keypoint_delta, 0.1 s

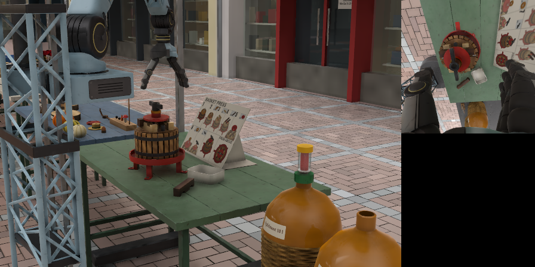R -161 319 2335, 0 100 -1, 93 0 37, 152, tips 0 -93 176, 30 91 178, 0 91 178, -30 91 178. Camera 707, 0 23 97, 100 1 0

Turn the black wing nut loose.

R508543477503500501495500498t500500500i500501500m500500500r500500500
